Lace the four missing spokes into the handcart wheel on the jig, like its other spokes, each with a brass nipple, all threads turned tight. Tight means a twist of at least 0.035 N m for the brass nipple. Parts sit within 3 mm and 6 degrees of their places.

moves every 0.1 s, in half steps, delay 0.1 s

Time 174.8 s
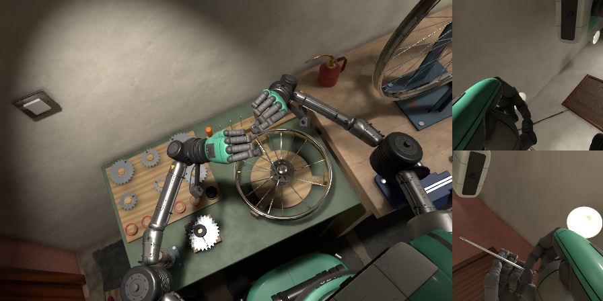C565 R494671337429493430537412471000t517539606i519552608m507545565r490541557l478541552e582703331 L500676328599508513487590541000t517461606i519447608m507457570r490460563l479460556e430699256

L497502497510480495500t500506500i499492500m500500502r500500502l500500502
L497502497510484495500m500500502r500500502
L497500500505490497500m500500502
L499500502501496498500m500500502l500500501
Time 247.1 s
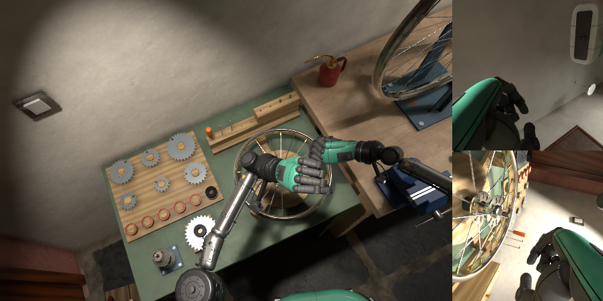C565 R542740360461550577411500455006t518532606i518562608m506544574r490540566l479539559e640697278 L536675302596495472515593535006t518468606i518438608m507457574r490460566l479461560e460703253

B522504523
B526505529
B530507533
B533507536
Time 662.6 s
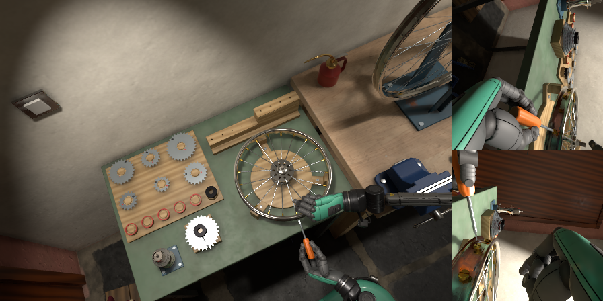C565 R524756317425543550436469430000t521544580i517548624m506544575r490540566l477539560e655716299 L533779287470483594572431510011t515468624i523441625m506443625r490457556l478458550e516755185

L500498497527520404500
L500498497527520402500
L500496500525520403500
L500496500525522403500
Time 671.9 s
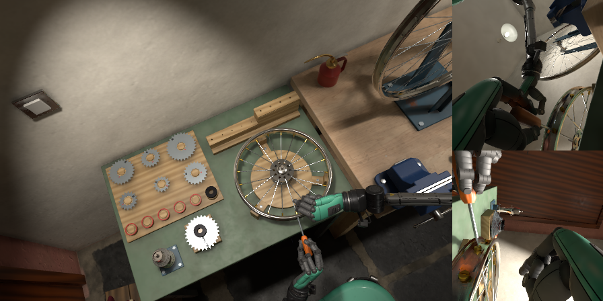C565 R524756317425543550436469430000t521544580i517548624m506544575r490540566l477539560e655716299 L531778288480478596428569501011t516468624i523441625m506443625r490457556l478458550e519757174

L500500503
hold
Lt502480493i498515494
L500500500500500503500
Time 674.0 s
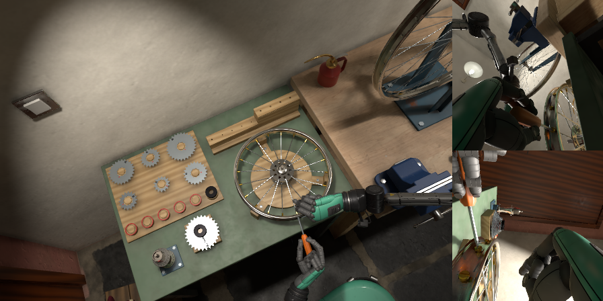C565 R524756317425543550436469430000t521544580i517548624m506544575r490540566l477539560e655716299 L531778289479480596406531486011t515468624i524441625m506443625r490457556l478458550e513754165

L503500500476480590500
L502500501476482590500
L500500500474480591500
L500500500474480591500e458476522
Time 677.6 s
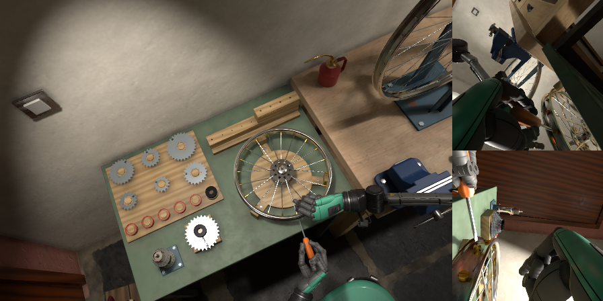C565 R524756317425543550436469430000t521544580i517548624m506544575r490540566l477539560e655716299 L532778287478481596403512480011t515468624i524441625m506443625r490457556l478458550e513753158

L496500502524524410500
L497498503519516438500
L500498503510506469500
L502500501503502487500
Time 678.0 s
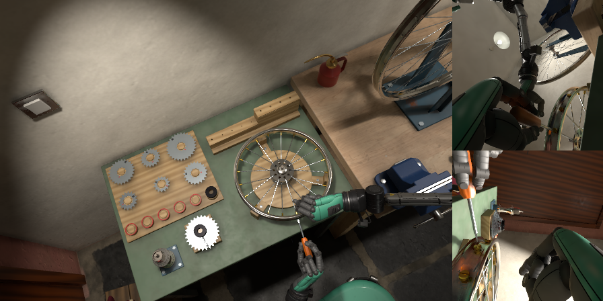C565 R524756317425543550436469430000t521544580i517548624m506544575r490540566l477539560e655716299 L531778287480478596423564499011t515468624i524441625m506443625r490457556l478458550e520757170

L502500501
hold
hold
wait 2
Le492498501
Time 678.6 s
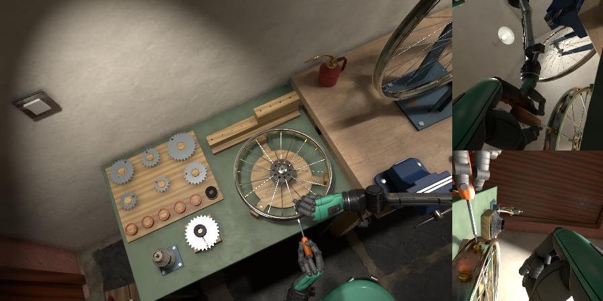C565 R524756317425543550436469430000t521544580i517548624m506544575r490540566l477539560e655716299 L531779287480478596425566500011t515468624i524441625m506443625r490457556l478458550e522758171

Le475492505
Le462486510
Le458482512
Le459482514
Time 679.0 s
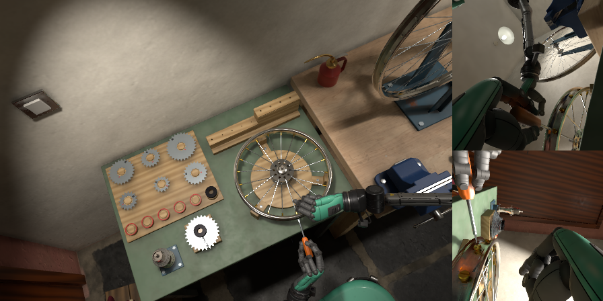C565 R524756317425543550436469430000t521544580i517548624m506544575r490540566l477539560e655716299 L531778287480478596425566500011t515468624i524441625m506443625r490457556l478458550e517756172

Le462482517
Le465480520
Le465478523
Le469480521
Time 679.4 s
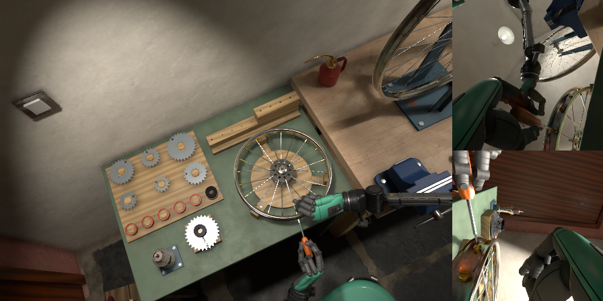C565 R524756317425543550436469430000t521544580i517548624m506544575r490540566l477539560e655716299 L531778287480478596425566500011t515468624i524441625m506443625r490457556l478458550e509752176

hold
L500500500
hold
hold
L499498504501502496500
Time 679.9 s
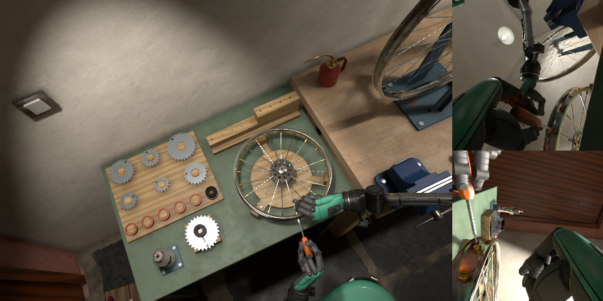C565 R524756317425543550436469430000t521544580i517548624m506544575r490540566l477539560e655716299 L531779287480478596425566500011t515468624i524441625m506443625r490457556l478458550e505750179

L498496506501504493500
L499496504501502496500
hold
hold
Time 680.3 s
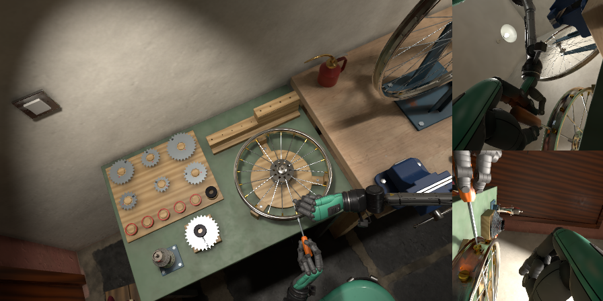C565 R524756317425543550436469430000t521544580i517548624m506544575r490540566l477539560e655716299 L531778288481478596427568501011t515468624i524441625m506443625r490457556l478458550e505750180

hold
L500500500501500498500t504480493i496516494m500504499
hold
L499500502500500497500
hold
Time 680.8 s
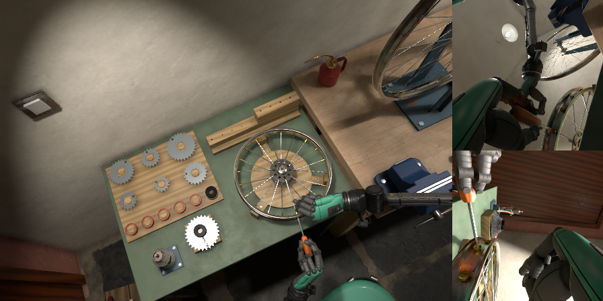C565 R524756317425543550436469430000t521544580i517548624m506544575r490540566l477539560e655716299 L531778288481478596428569502011t515468624i524441625m506443625r490457556l478458550e506750180

hold
L500500500
hold
hold
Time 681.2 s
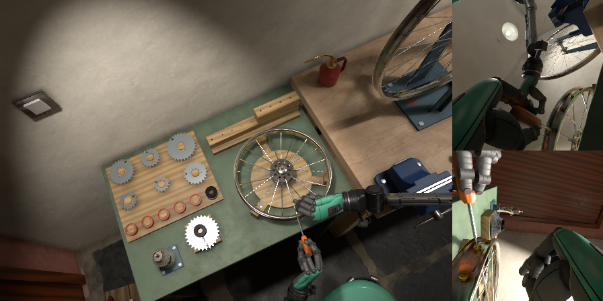C565 R524756317425543550436469430000t521544580i517548624m506544575r490540566l477539560e655716299 L531778288481478596428570501011t516468624i523441626m506443625r490457556l478458550e506750180

L500500500500500503500
L500500503499500504500
hold
L499498502
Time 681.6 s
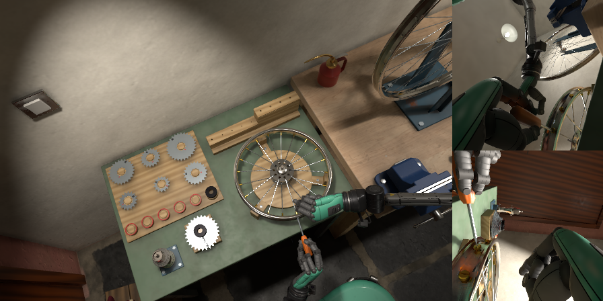C565 R524756317425543550436469430000t521544580i517548624m506544575r490540566l477539560e655716299 L531778289481478596427568501011t516468624i523441626m506443625r490457556l478458550e506750181

L499498502500500503500
hold
L499498502498498506500
L499498502497498510500t502480493i498516493
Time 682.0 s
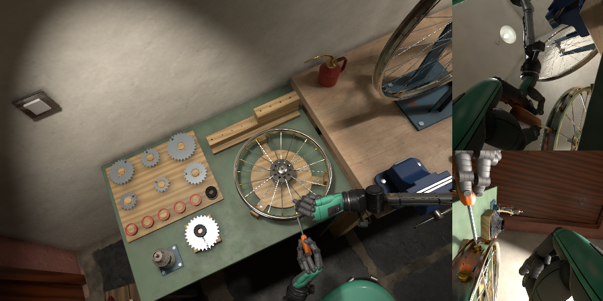C565 R524756317425543550436469430000t521544580i517548624m506544575r490540566l477539560e655716299 L531778289481478596426567501011t516468624i523441626m506443625r490457556l478458550e505750181

L500498500497496516500
L500498500496496520500
L502498501497498516500
hold
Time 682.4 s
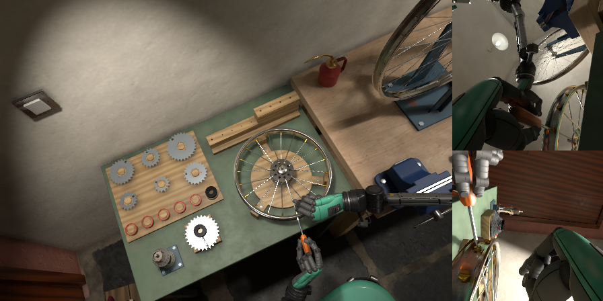C565 R524756317425543550436469430000t521544580i517548624m506544575r490540566l477539560e655716299 L531778289481478596419559497011t515468624i524441625m506443625r490457556l478458550e503749179

hold
hold
hold
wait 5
L500498503494494519500
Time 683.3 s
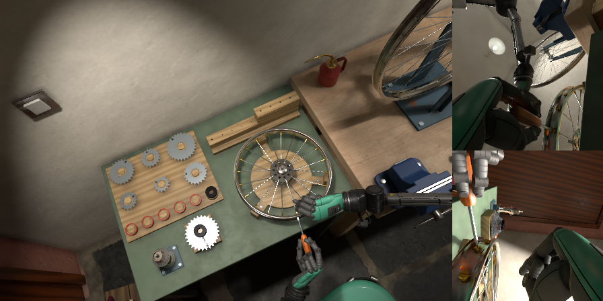C565 R524756317425543550436469430000t521544580i517548624m506544575r490540566l477539560e655716299 L531778289482478596417556497011t515468624i524441625m506443625r490457556l478458550e503748178

L502496501489488541500e470480477
L503496503483484562500
L503496503478480581500
L503496503476478590500
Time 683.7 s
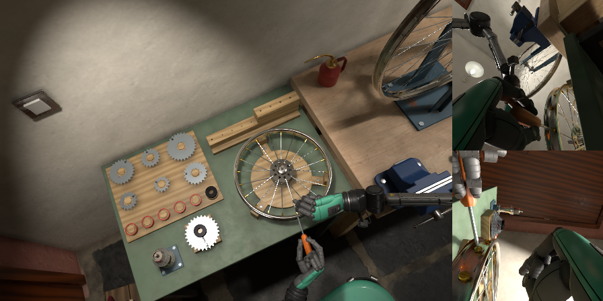C565 R524756317425543550436469430000t521544580i517548624m506544575r490540566l477539560e655716299 L531778290479480596404524484011t515468624i524441625m506443625r490457556l478458550e498745173

L504496501476478593500
L504498501476480593500
L506498502474482591500
L504500501474482591500
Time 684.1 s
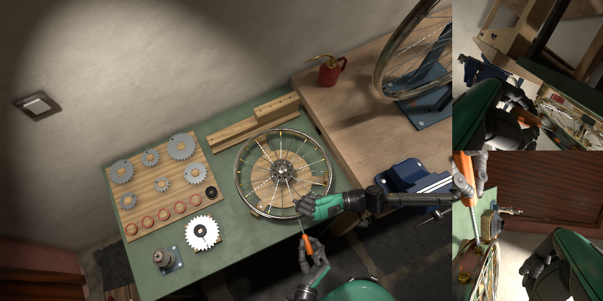C565 R524756317425543550436469430000t521544580i517548624m506544575r490540566l477539560e655716299 L532777290477482596416454471011t515468624i524441625m506443625r490457556l478458550e499745161

L497502500474482591500
L496502502474480591500
L499502502476478593500
L500500500476478593500
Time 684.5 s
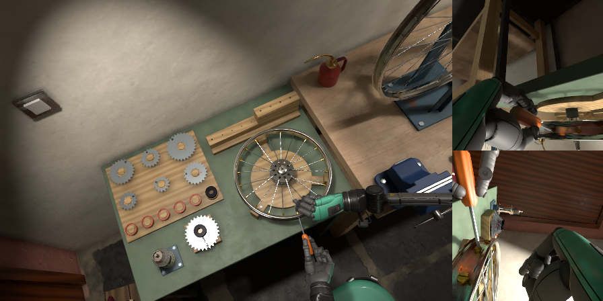C565 R524756317425543550436469430000t521544580i517548624m506544575r490540566l477539560e655716299 L532778290476484596469408477011t515468624i524441625m506443625r490457556l478458550e521756157

L502500501474478591500e587520530
L505502504474480591500e555514540
L507502504476480593500e506508555
L504500501477480591500e485506564
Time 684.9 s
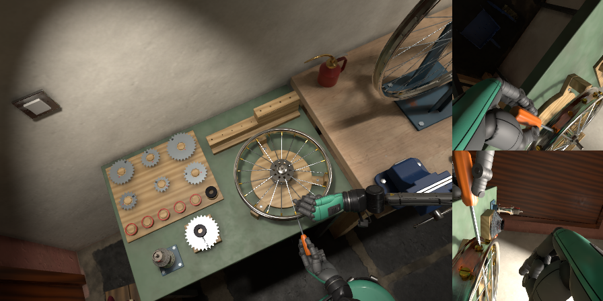C565 R524755317425542550436469430000t521544580i517548624m506544575r490540566l477539560e655716299 L531778290473484595530405493011t515468624i524441625m506443625r490457556l478458550e537760163

L502498501478482587500
L503500503483486572500
L504500501487490552500
L504500495
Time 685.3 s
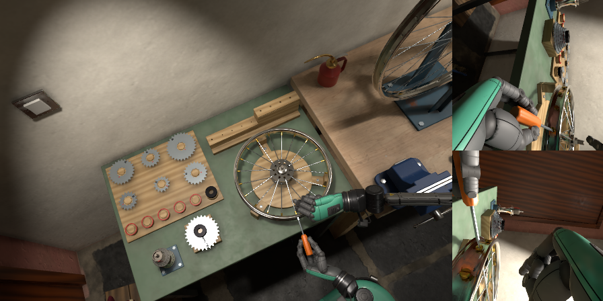C565 R524756317425543550436469430000t521544580i517548624m506544575r490540566l477539560e655716299 L532778290472482594583446514011t515468624i524441625m506443625r490457556l478458550e536761174

L502502491501500498500
L503504490503502490500
L502502491503502487500
L502500494505504478500
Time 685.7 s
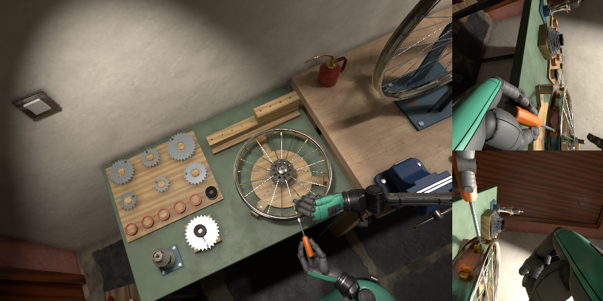C565 R524756317425543550436469430000t521544580i517548624m506544575r490540566l477539560e655716299 L532778288471482594584447515011t515468624i524441625m506443625r490457556l478458550e537761174

L501500496509508465500
L501500498517512441500
L500500500522518416500
L498498499524520405500
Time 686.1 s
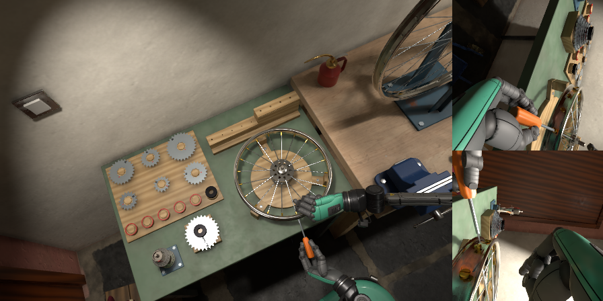C565 R524756317425543550436469430000t521544580i517548624m506544575r490540566l477539560e655716299 L532779288471483594560420504011t515468624i524441625m506443625r490457556l478458550e535761169

L500496500525520403500t504480493m500505497
L500496500528522403500
L500498500528522403500
L498498499525522403500
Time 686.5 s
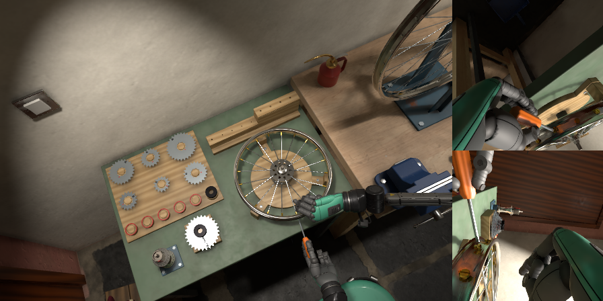C565 R524756317425543550436469430000t521544580i517548624m506544575r490540566l477539560e655716299 L532778288474484595491402481011t515468624i524441625m507443625r490457556l478458550e527758159

L498498499525522403500
L498500499527522402500
L497500500527522402500
L492500501525520403500
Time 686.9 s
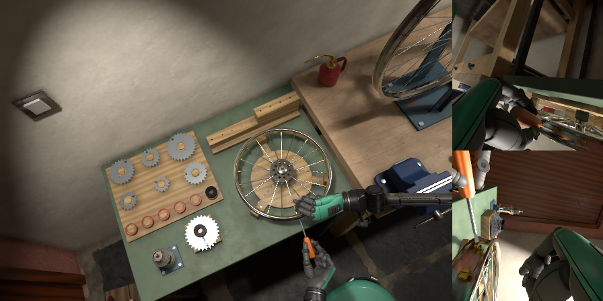C565 R524756317425543550436469430000t521544580i517548624m506544575r490540566l477539560e655716299 L533778287476483596425440471011t515468624i524441625m507443625r490457556l478458550e509750155

L490504499525520403500
L492504501527522404500
L493502499528524406500
L496502499527526404500
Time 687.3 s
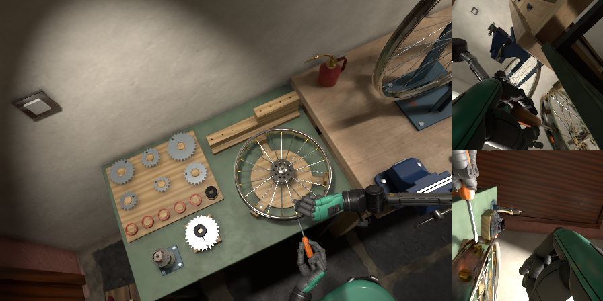C565 R524756317425543550436469430000t521544580i517548624m506544575r490540566l477539560e655716299 L532778287478481596403512480011t516468624i524441625m507443625r490457556l478458550e498744165

L498502499526524409500
L499498502518516436500
L500498503509508468500
L500498503505502488500
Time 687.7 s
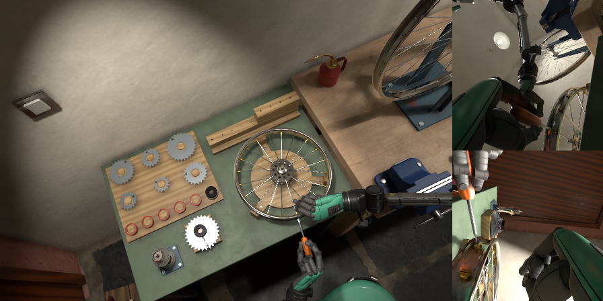C565 R524756317425543550436469430000t521544580i517548624m506544575r490540566l477539560e655716299 L531778287481478596423564499011t516468624i524441625m507443625r490457556l478458550e505750176

hold
hold
hold
L500500503498500496500
L499498502498502493500
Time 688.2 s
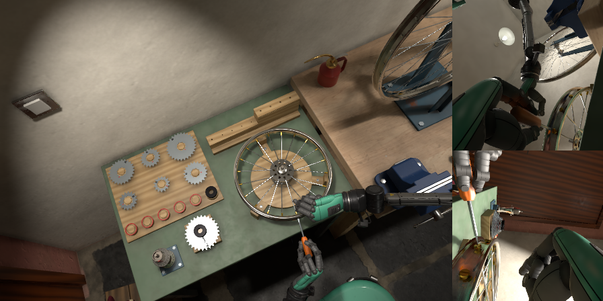C565 R524756317425543550436469430000t521544580i517548624m506544575r490540566l477539560e655716299 L531778288481478596425566501011t516468624i524441625m507443625r490457556l478458550e507751178

L499498502500502494500
hold
hold
L499500502
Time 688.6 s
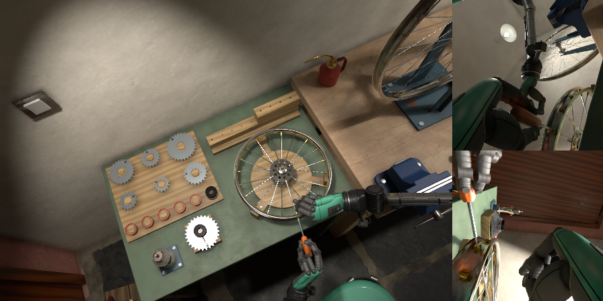C565 R524756317425543550436469430000t521544580i517548624m506544575r490540566l477539560e655716299 L531778288481479596427569501011t516468624i524441625m507443625r490457556l478458550e507751178

hold
hold
hold
L502500501
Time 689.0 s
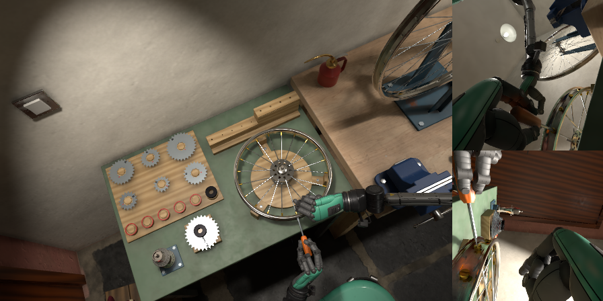C565 R524756317425543550436469430000t521544580i517548624m506544575r490540566l477539560e655716299 L531778288481479596427569501011t516468624i524441625m507443625r490457556l478458550e507751178

L500500503499500502500
L499500502499500504500
L500498500m499504499
L502498501
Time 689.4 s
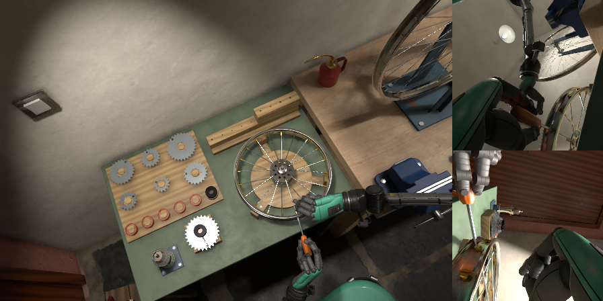C565 R524756317425543550436469430000t521544580i517548624m506544575r490540566l477539560e655716299 L531778289482479596426567500011t516468624i524441625m507443625r490457556l478458550e507751178

L500498503
L499498502500498503500
L497498503499498507500
L499498504497498510500
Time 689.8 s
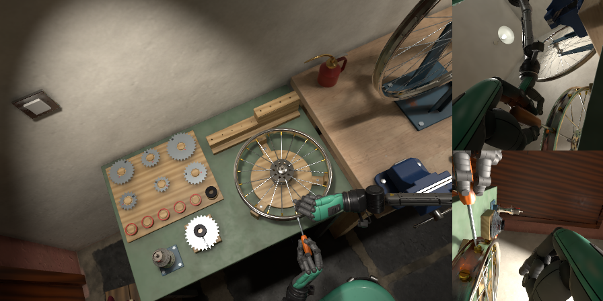C565 R524756317425543550436469430000t521544580i517548624m506544575r490540566l477539560e655716299 L531778289481479596425566500011t515468624i524441625m506443625r490457556l478458550e507751178

L499498504496496517500e483488496
L499498504496496520500
L497498503497496513500
L499498504498498506500
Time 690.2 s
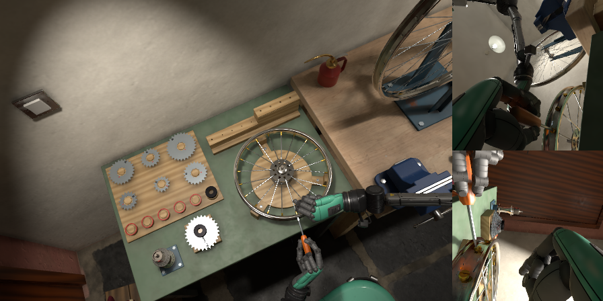C565 R524756317425543550436469430000t521544580i517548624m506544575r490540566l477539560e655716299 L531778289481479596418557496011t515468624i524441625m506443625r490457556l478458550e504749177

hold
hold
hold
L499498502503502490500
L498498499506504481500
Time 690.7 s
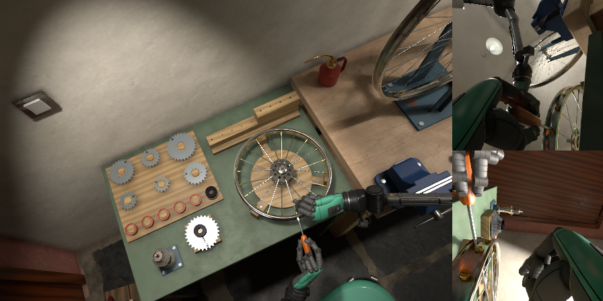C565 R524756317425543550436469430000t521544580i517548624m506544575r490540566l477539560e655716299 L531778289481480596417555495011t515468624i524441625m506443625r490457556l478458550e503749176

L501500498504504480500
L501500498504504483500
hold
hold
